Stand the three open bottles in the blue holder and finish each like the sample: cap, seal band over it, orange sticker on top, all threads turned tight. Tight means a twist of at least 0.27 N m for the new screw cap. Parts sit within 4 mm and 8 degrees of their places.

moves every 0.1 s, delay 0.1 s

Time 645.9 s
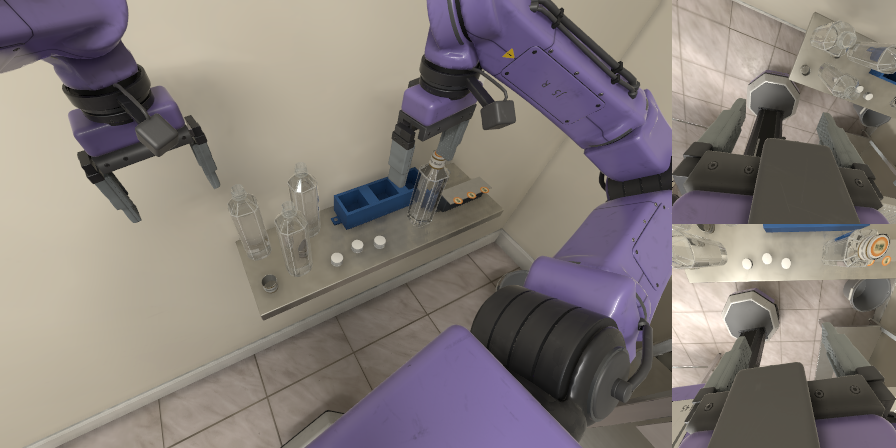C552 R534582340500600500582500558094e603568317 L448576319500600500582500558094e440512236 E465552

hold
R500497500 L500497500
R500491500e500491500 L500491500e500491500
R500481500e500482500 L500481500e500482500
R500472500e500473500 L500472500e500474500
R500466499e499469500 L500467499e500471499
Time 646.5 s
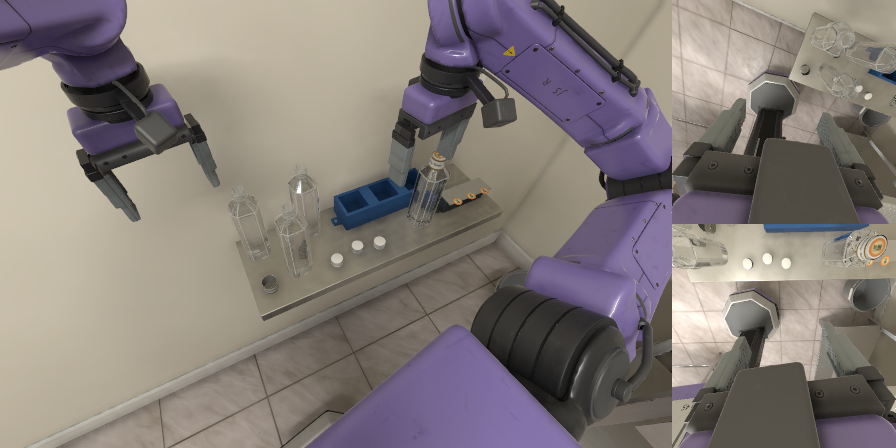C552 R534581340500600500581500558094e603568317 L448576319500600500582500558094e440512236 E465552

R500467499e500469500 L500467499e500471499
R500468499e500470500 L500468499e500471499
R500471500e500472500 L500471500e500471500
R500476500e501475500 L500477500e500471501
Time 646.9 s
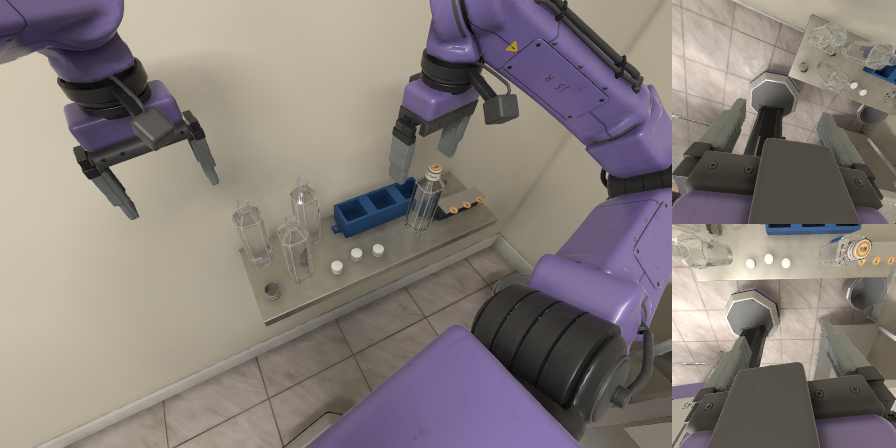C552 R534580340500600500581500558094e603567317 L448574319500600500582500558094e440512236 E465552

Re501483500 L500485500e500479501
hold
hold
hold
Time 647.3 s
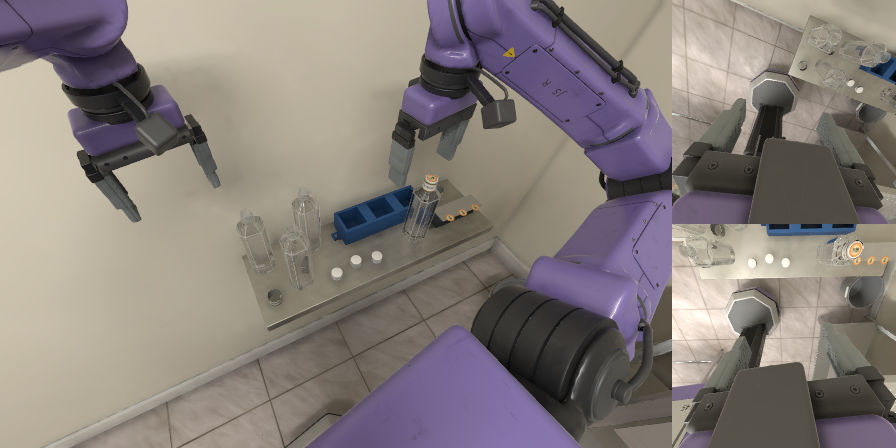C552 R534581340500600500581500558094e603568317 L448576319500600500582500558094e440512236 E465552

hold
hold
B500500497
B500500491
L500500500 B500500483
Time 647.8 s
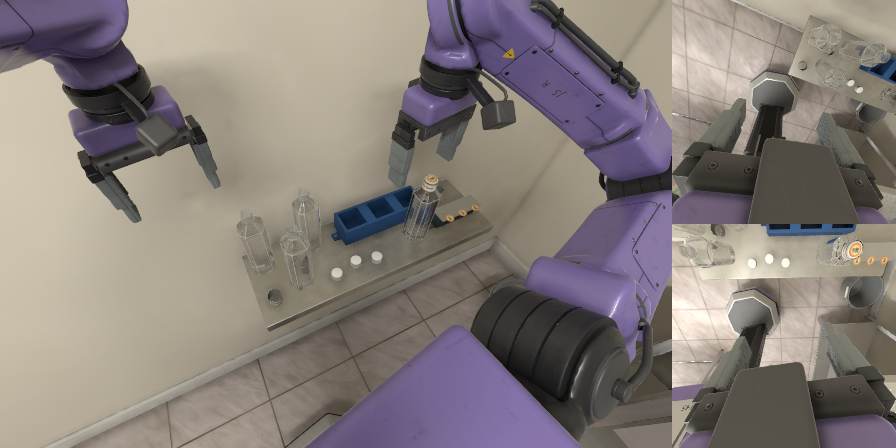C552 R534582340500600500581500558094e603568317 L448576319500600500582500558094e440512236 E465552

L500500500 B500500475
L501500500 B500500468
L501500500 B500500462
R501500500 B500500456
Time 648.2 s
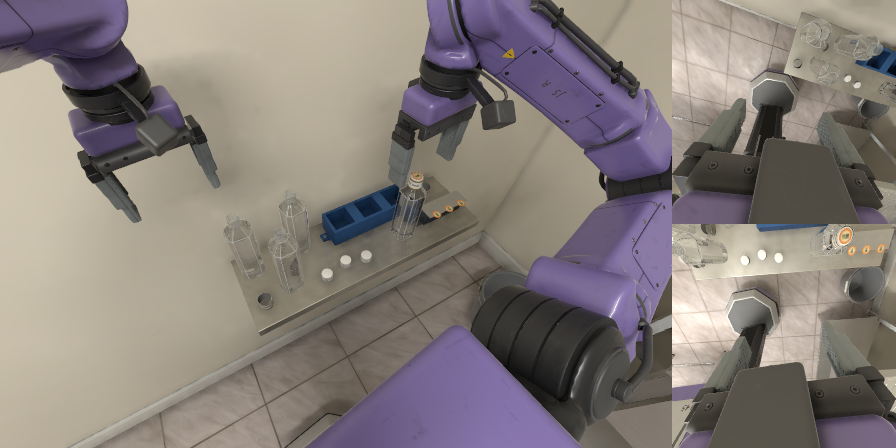C552 R534582340500600500581500558094e605568316 L448576319500600500582500558094e440512237 E465552

B500500449
R501500499 B500500443
L501500500 B500500438
B500500433
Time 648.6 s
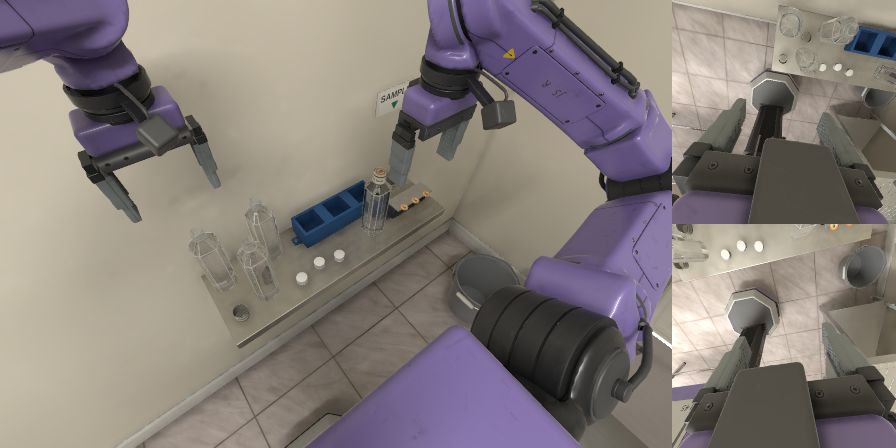C552 R535582340500600500581500558094e606569315 L448576319500600500582500558094e441512237 E465552

R501499500 B500500428
L501499500 B500500423
R501499500 B500500420
B500500417
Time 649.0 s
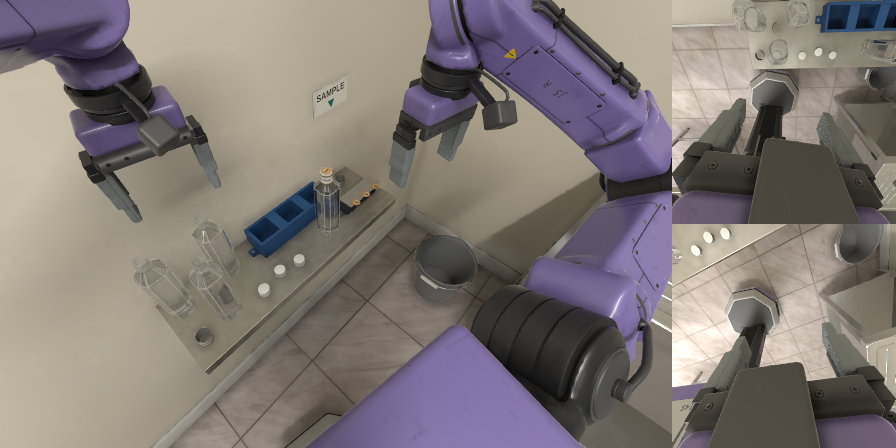C552 R535582340500600500581500558094e604569317 L448576319500600500582500558094e440512236 E465552

B500500414
B500500411
B500500410
B500500409
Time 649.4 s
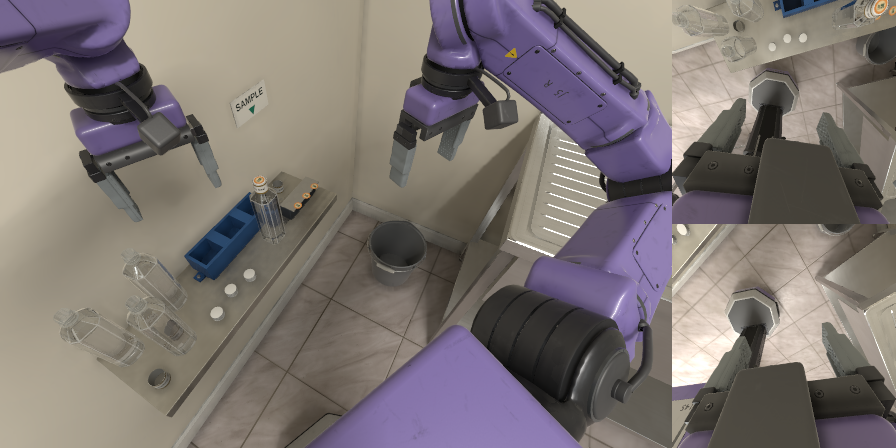C552 R535581340500600500581500558094e607569314 L448576319500600500582500558094e441512238 E465552

B500500408
B500500408
B500500409
B500500411
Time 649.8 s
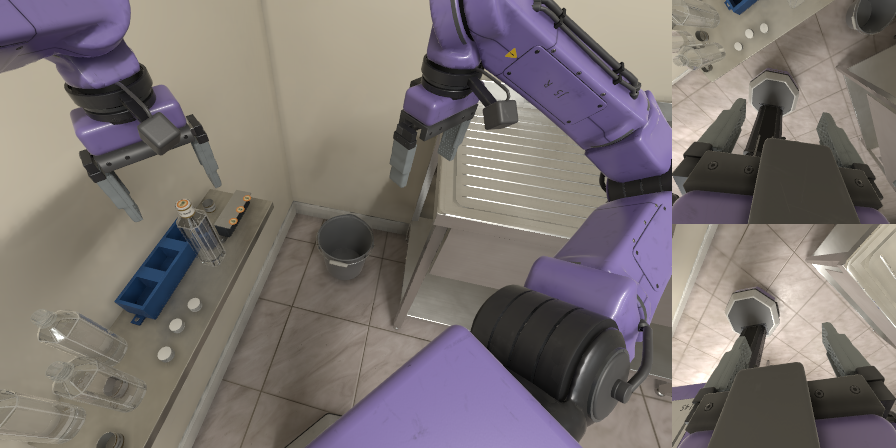C552 R535581340500600500581500558094e607569314 L448576319500600500582500558094e441512238 E465552

B500500412
B500500414
B500500417
B500500421
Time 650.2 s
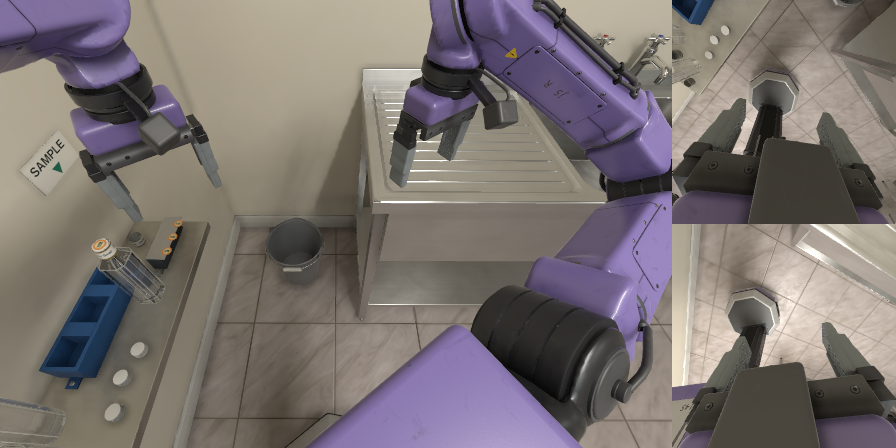C552 R535581340500600500581500558094e604569317 L448576319500600500582500558094e440512236 E465552

B500500425
B500500430
B500500435
B500500440
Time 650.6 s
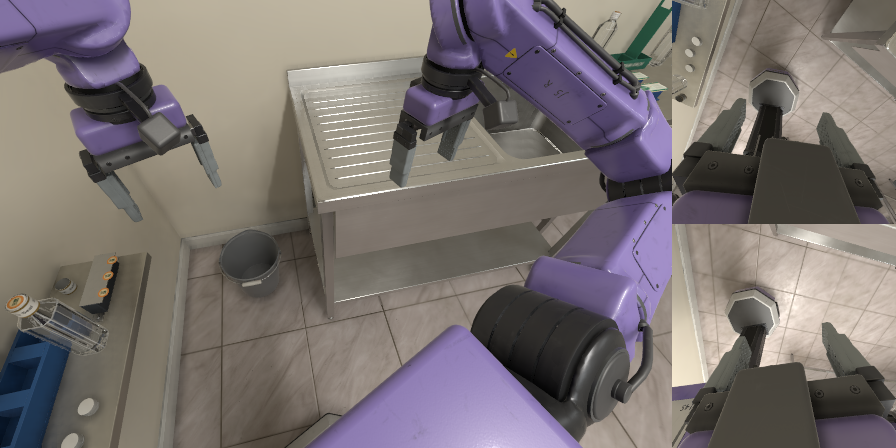C552 R535581340500600500581500558094e606569315 L448576319500600500582500558094e441512237 E465552

B500500445
L499500499 B500500451
R499500500 B500500458
B500500465
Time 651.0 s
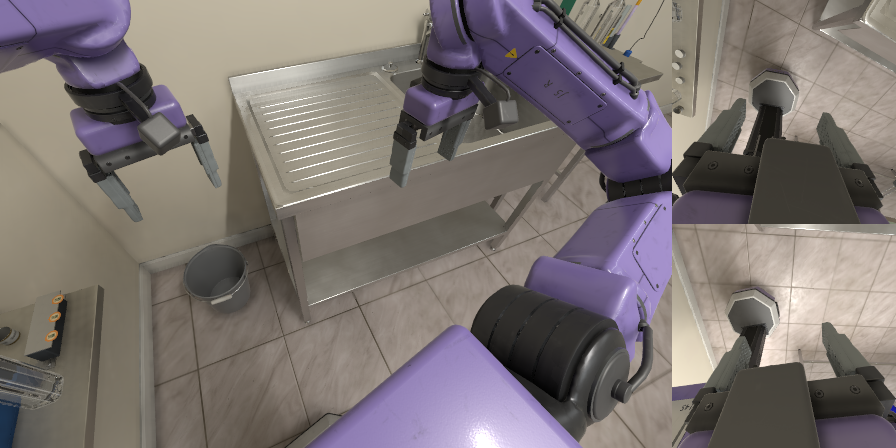C552 R535581340500600500581500558094e605569316 L448576319500600500582500558094e440512237 E465552

B500500472
L498500500 B500500478
B500500485
R498500500 L498500499
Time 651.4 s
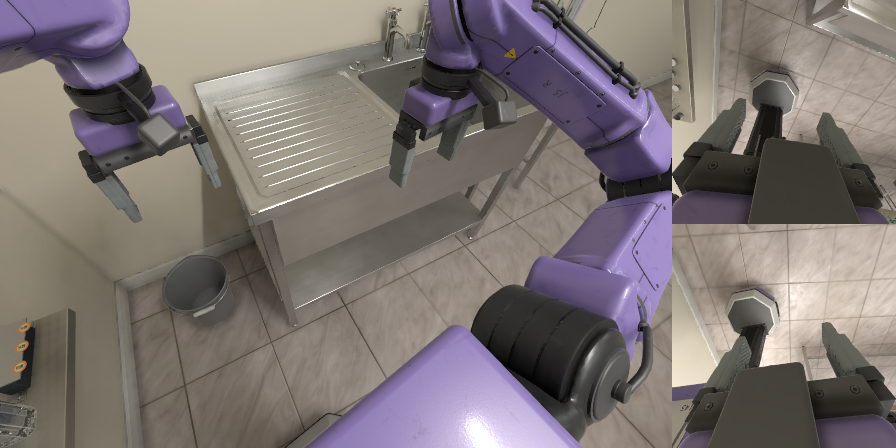C552 R535582340500600500581500558094e603569317 L448576319500600500582500558094e440512236 E465552

L499500499 B504500498
B513500500
R498500500 B525500500
B537500500
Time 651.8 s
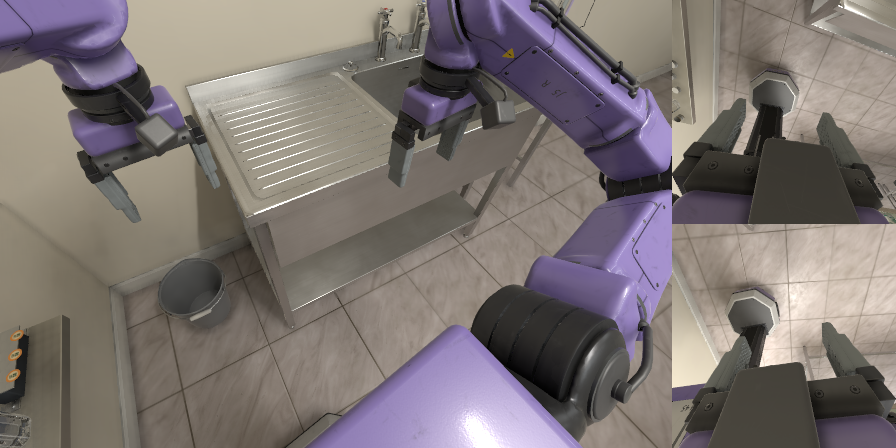C552 R534581341500600500582500558094e603569318 L447576319500600500582500558094e439512237 E465552

B548500500
B557500500
B564500500
B568500499
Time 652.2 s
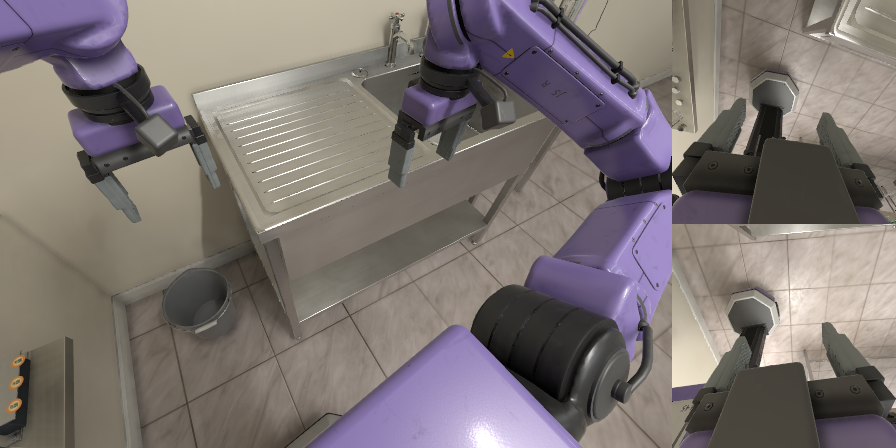C552 R534582340500600500581500558094e603568317 L447576319500600500582500558094e440512236 E465552

B571500499
B571500499
B569500499
B564500499
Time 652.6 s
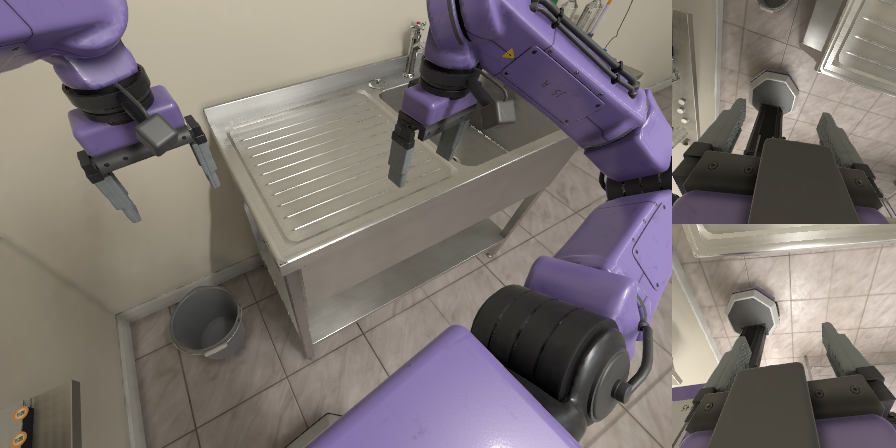C552 R534582340500600500581500558094e603568317 L448576319500600500582500558094e440512236 E465552

B557500500
B548500500
B538500500
B527500499
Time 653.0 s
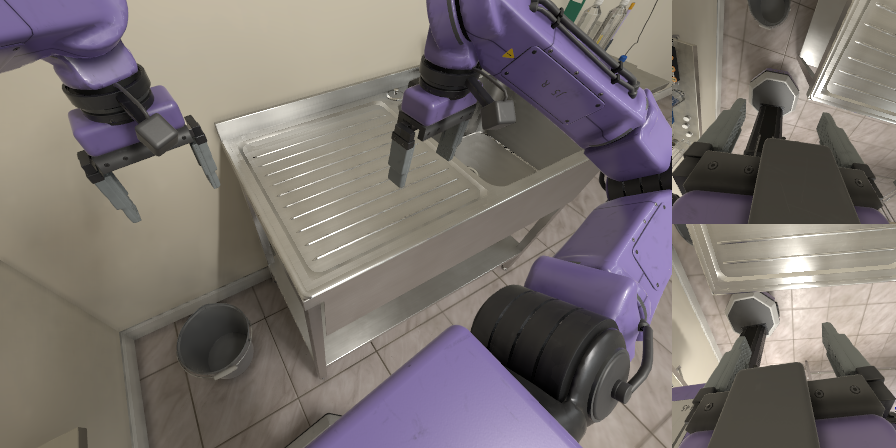C552 R535582340500600500581500558094e604568316 L448576319500600500582500558094e441512235 E465552

B514500500
B504500502
B500500508
B500500516
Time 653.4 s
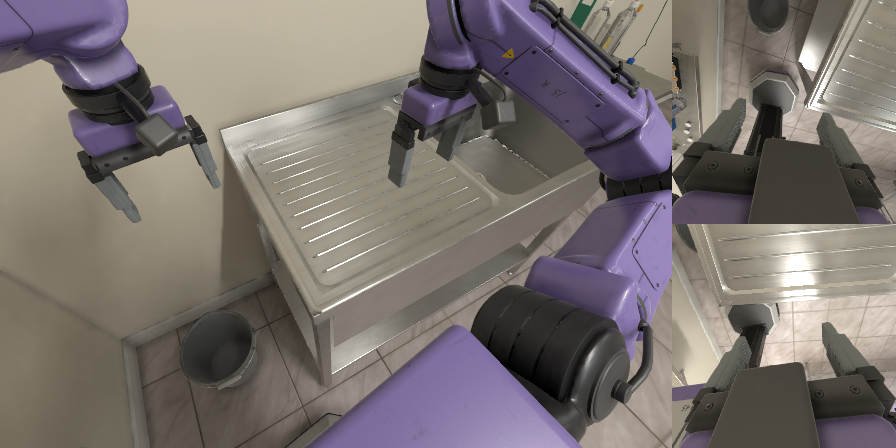C552 R535582340500600500582500558094e604568316 L448576319500600499582500558094e441512235 E465552

B500500525
B500500533
L497501501 B500500540
B500500547
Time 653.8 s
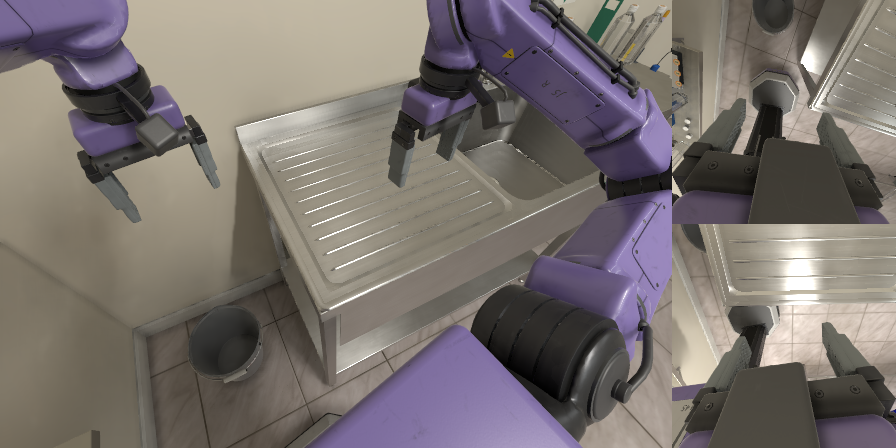C552 R534582340500600500581500558094e603568317 L448576319500600500582500558094e440512236 E465552

R499499498 B500500554
R499499499 B500500561
L498500500 B500500567
B500500572
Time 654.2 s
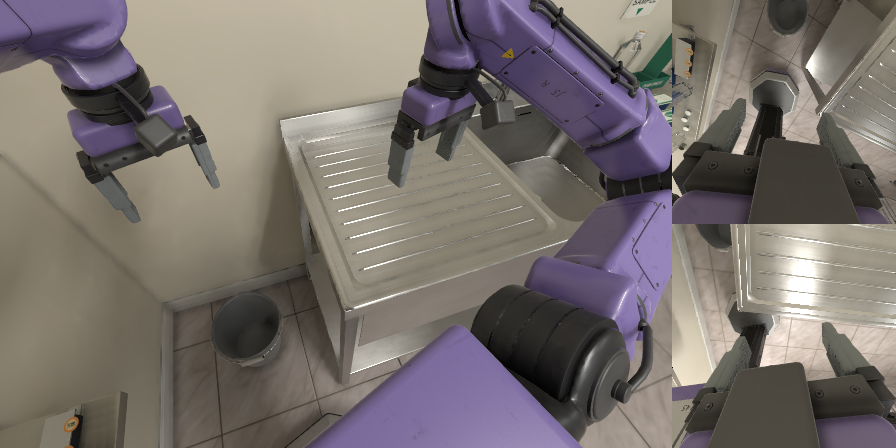C552 R534581340500600500581500558094e601568320 L447576319500600500582500558094e439512234 E465552

B500500577
B500500581
B500500584
R499499499 B500500586
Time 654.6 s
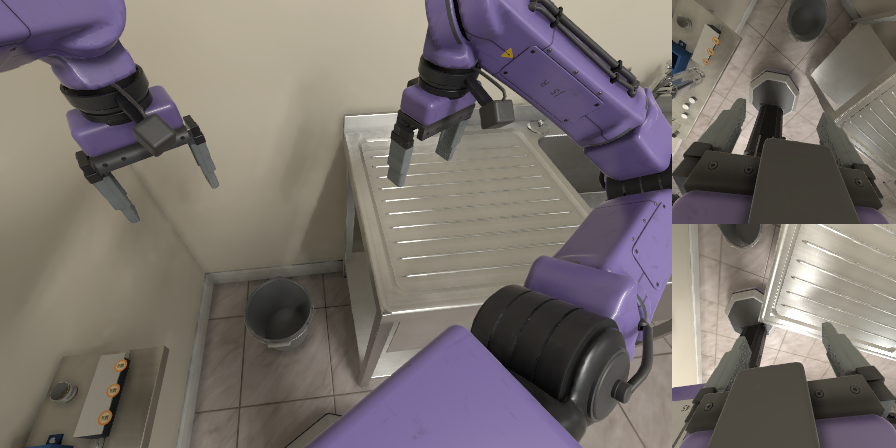C552 R534582340500600500581500558094e603568317 L447576319500600500582500558094e440512236 E465552

L500500499 B500500589
B500500590
B500500591
B500500590
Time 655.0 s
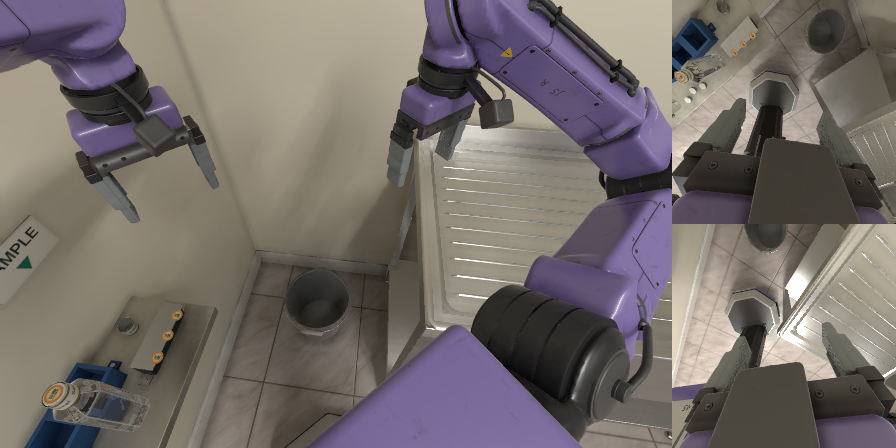C552 R534581340500600500581500558094e603568317 L447576319500600500582500558094e440512235 E465552

R500500499 B500500589
B500500587
B500500584
B500500581
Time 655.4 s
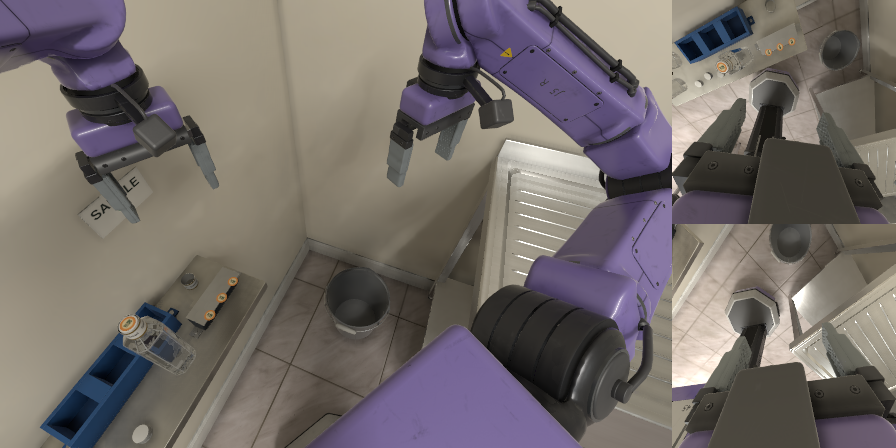C552 R534581340500600500581500558094e603568317 L447576319500600500582500558094e440512236 E465552

B500500577
B500500572
B500500566
B500500560
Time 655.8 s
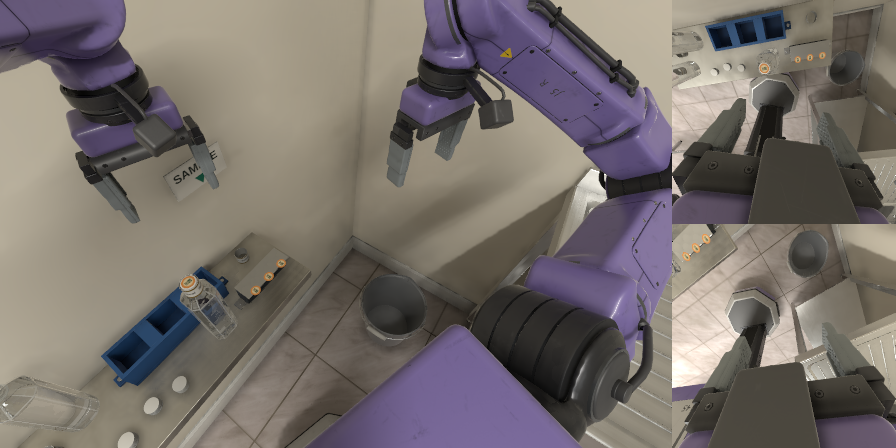C552 R534582340500600500581500558094e603568317 L447576319500600500582500558094e440512236 E465552

B500500554
R501500499 B500500547
B500500540
L501500500 B500500532
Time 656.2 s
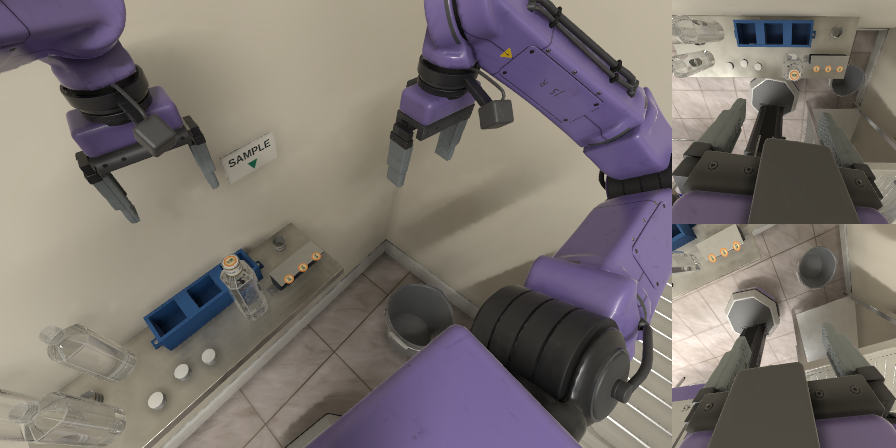C552 R534582340500600500581500558094e603568317 L447576319500600500582500558094e440512236 E465552

R502500500 B500500524
B500500515
R502500500 L502500501 B500500507
hold
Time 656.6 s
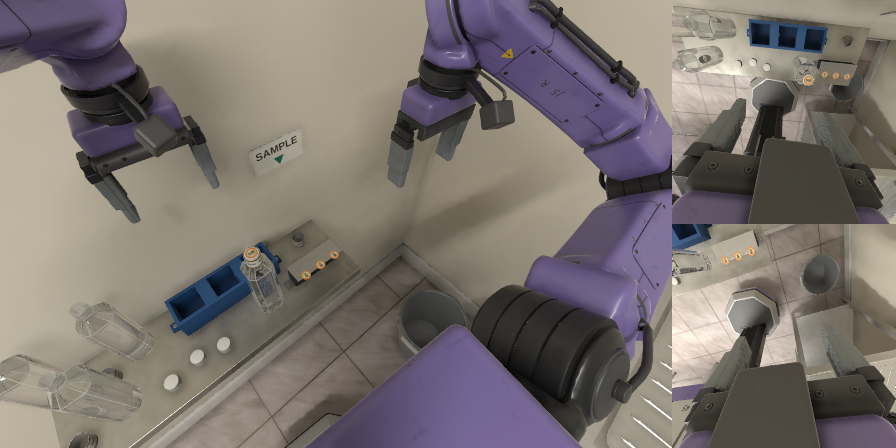C552 R534582340500600500582500558094e603568317 L447576319500600500582500558094e440512236 E465552

hold
hold
hold
hold
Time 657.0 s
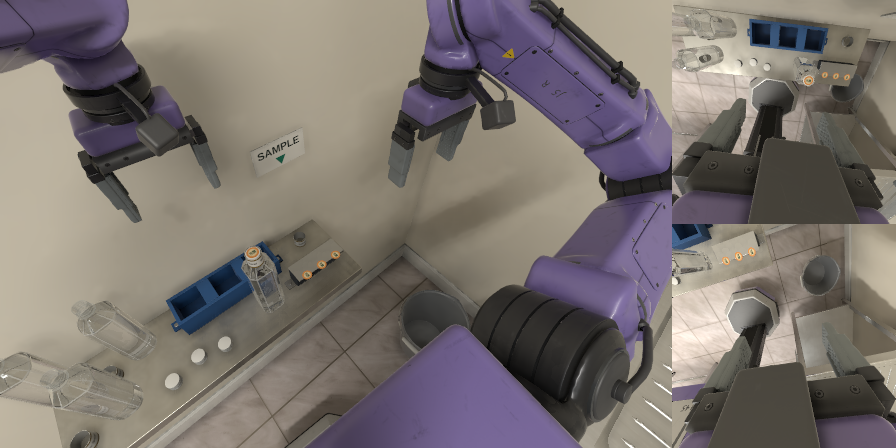C552 R534582340500600500581500558094e603568317 L448576319500600500582500558094e440512236 E465552

E505501
E527505
E559510
E593516
E615520
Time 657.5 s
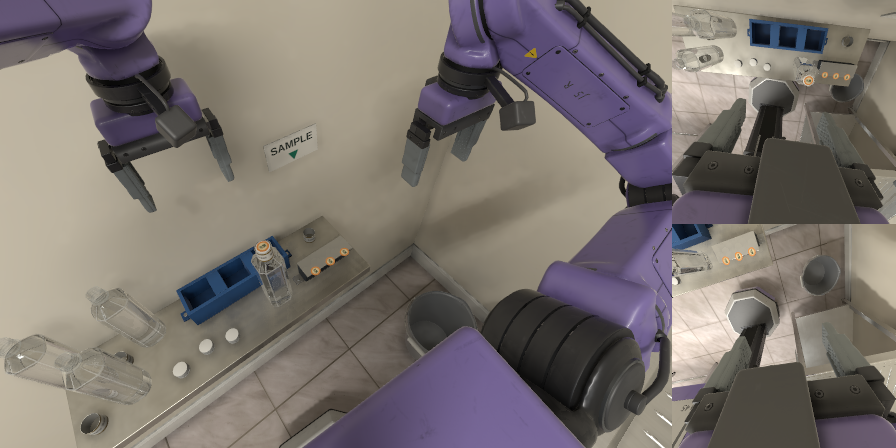C553 R548581336500600500588500547094e613568304 L459576325500600500588500547094e441512244 E472553

E619521
E602518
E568512
hold
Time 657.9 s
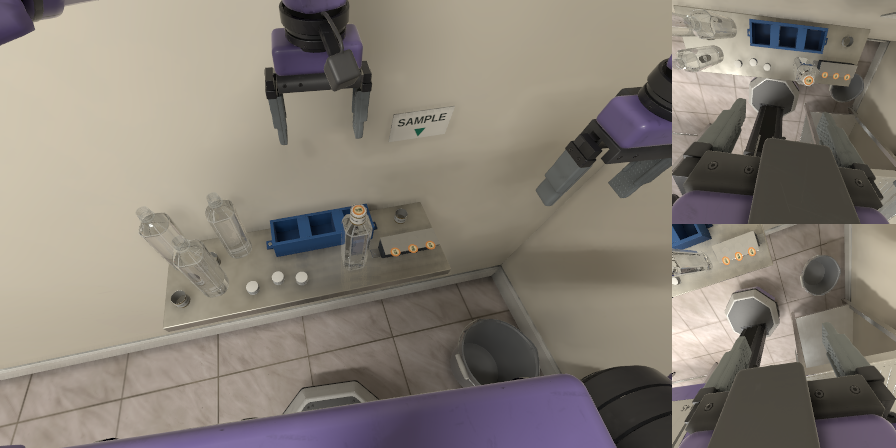C558 R590580305500600500600500503094e635566248 L506574335500600500600500503094e454510270 E498558

hold
hold
hold
hold
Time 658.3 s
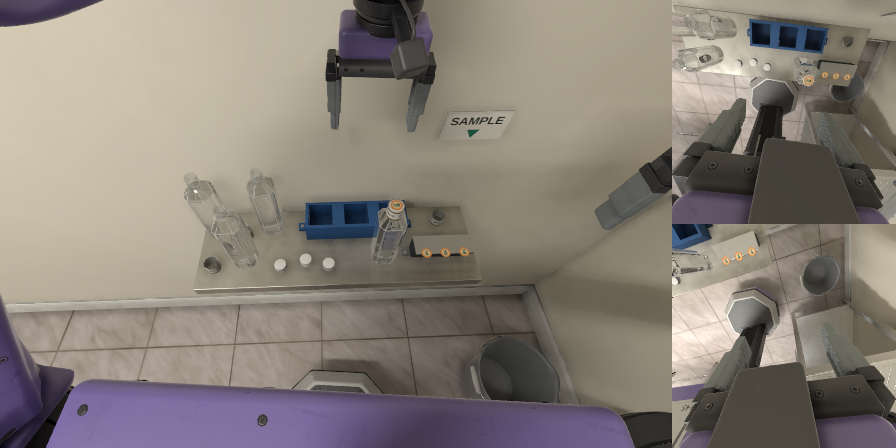C559 R595579298500600500600500495094e635566237 L514574335500600500600500495094e457510274 E503558

hold
L489509504501500500500
L476519508503499500484
L461530514504498500500
L451538518505498500500
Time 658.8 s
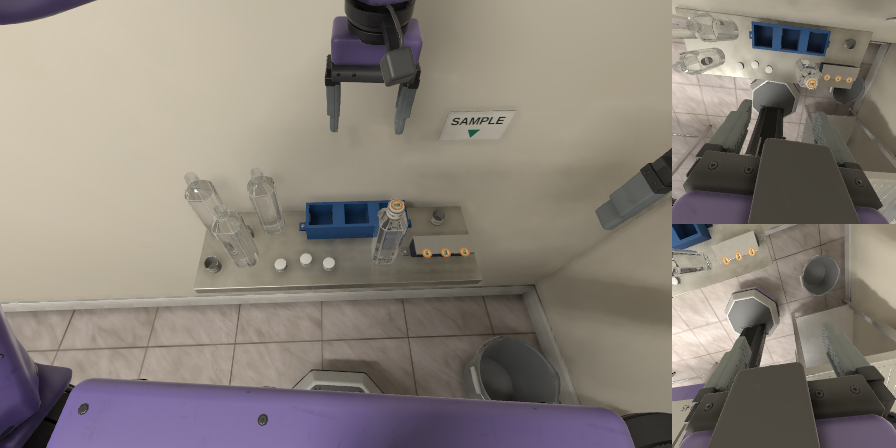C559 R595579298500600500600500495094e635566237 L510577336500600501600500496078e455510274 E503559

L445542520506498500500
L443545520506498500500
L442545520507497500500
L442545520507497500500
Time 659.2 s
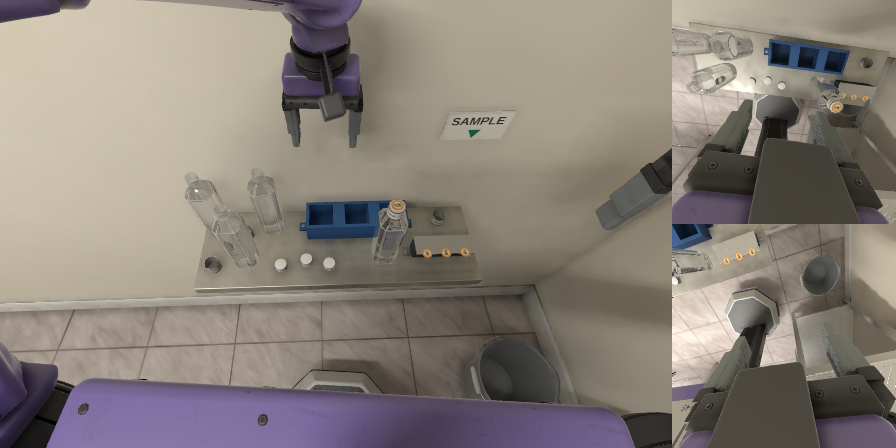C559 R596579298500600500600500495094e636566237 L492592343500600508600500498078e446508274 E503559

L442545520507497500500e475504509
L442545520507498500500
L442545521506498500500
L444544520506498500500
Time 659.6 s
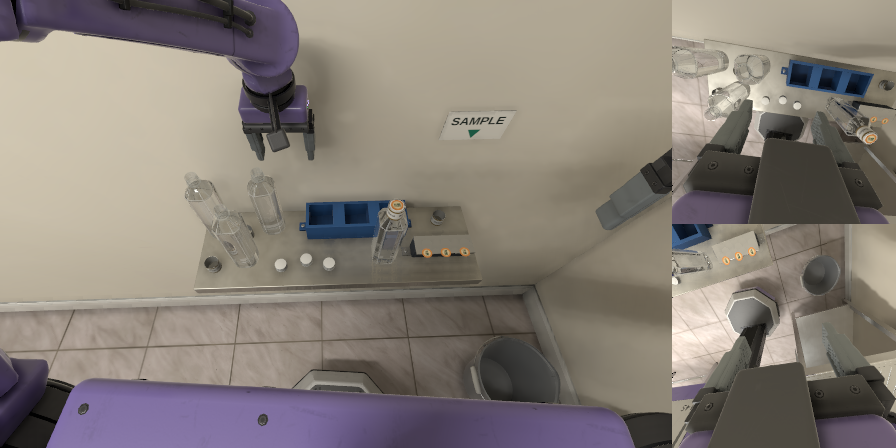C559 R596579298500600500600500495094e635566237 L476604349500599514600500501078e440509277 E503559

L451538517506498500500
L460531513505498500500
L474520508
hold
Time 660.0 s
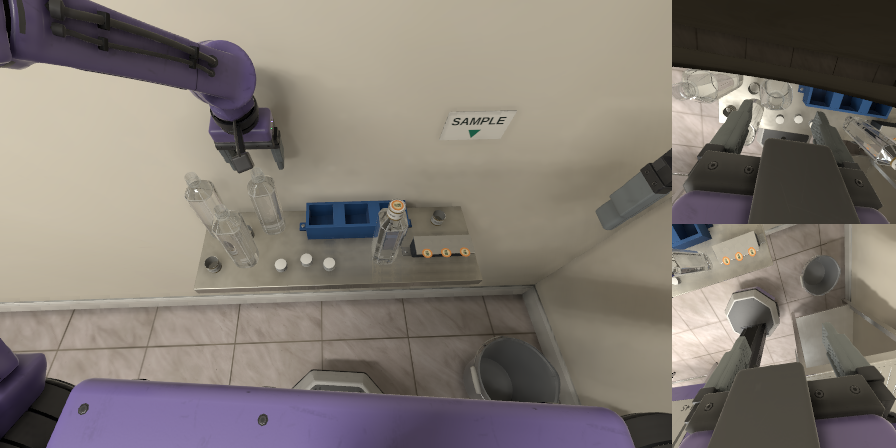C559 R596579298500600500600500495094e636566237 L462616354500598520600499503078e435512280 E503559

L495504502
hold
hold
hold
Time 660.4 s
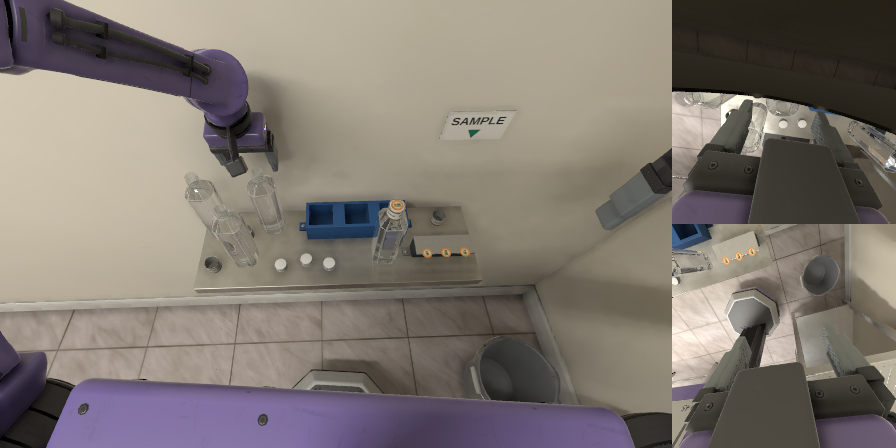C559 R596579298500600500600500495094e635566237 L459617355500598521600500503078e434513282 E503559

L500509501500495501500
L500519501500490501500
L501530501500488501500
L501535501500488500500
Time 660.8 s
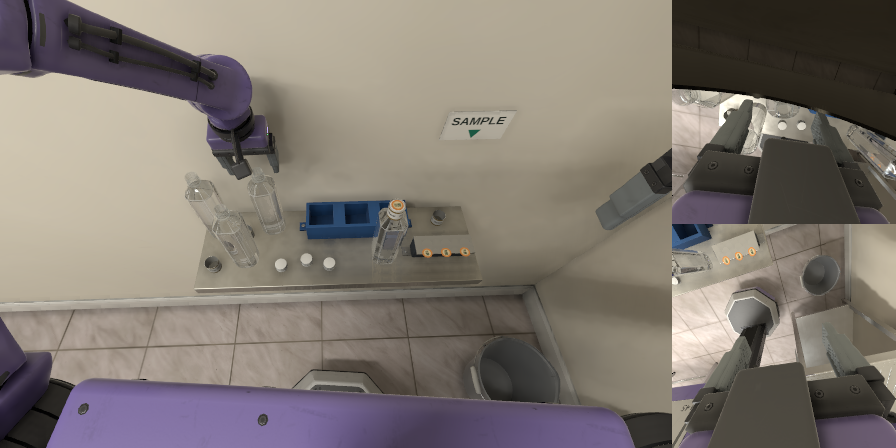C559 R596579298500600500600500495094e636566237 L460620355498598521600500509078e436513283 E503559

L501537501501492500500
L500537500
L499534500
L500529499
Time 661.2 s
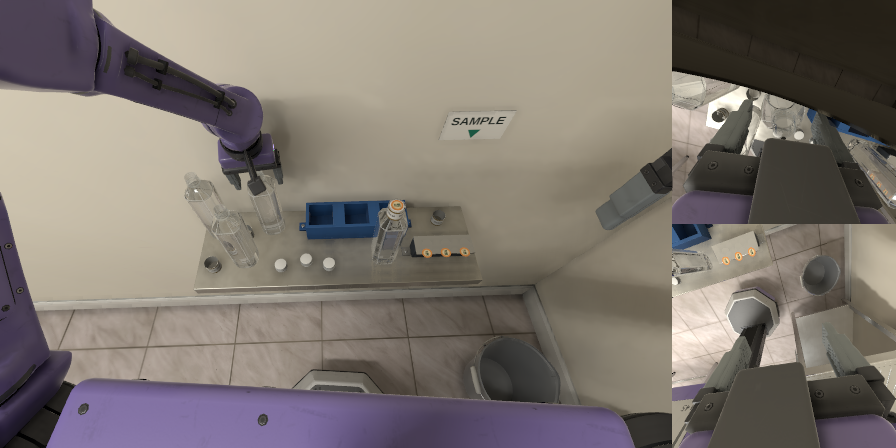C559 R596579298500600500600500495094e635566237 L460633355496598521598500518078e443518289 E503559

L500520500
hold
L500505500
hold
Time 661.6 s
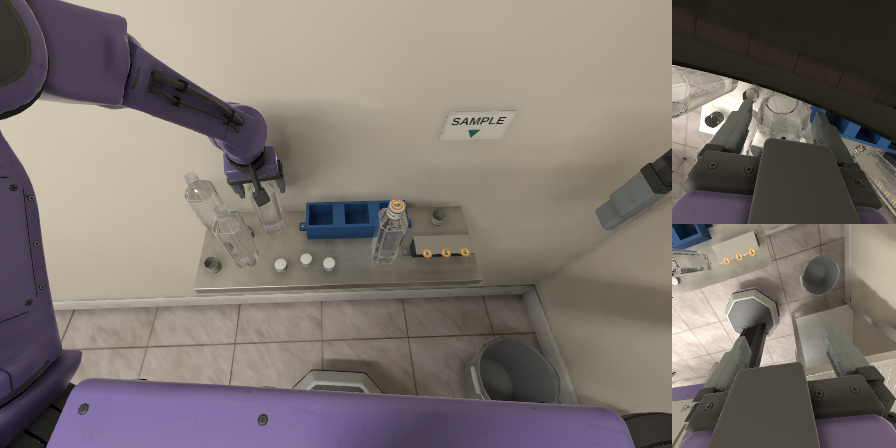C559 R596579298500600500600500495094e635566237 L460638355496598521598500518078e444521291 E503559

hold
L499500500500500500494
hold
L500500500500500500494
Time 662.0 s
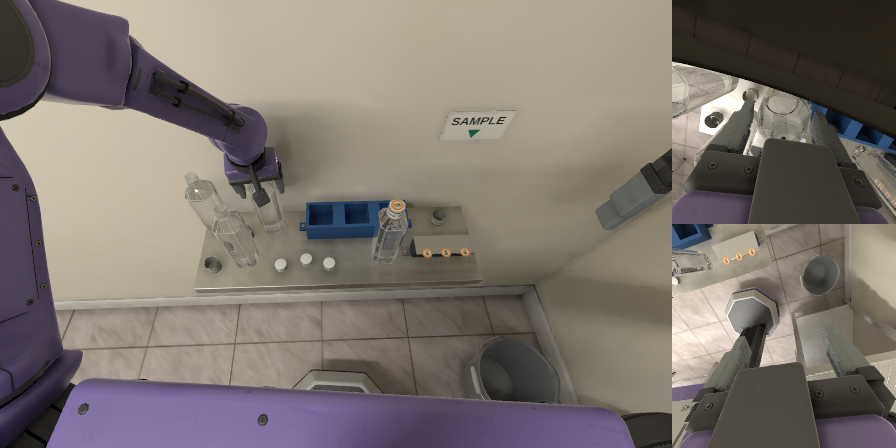C559 R596579298500600500600500495094e635566237 L460638355496598521598500518072e445521292 E503559

hold
L500500500500500500494
hold
L500500500500500500494
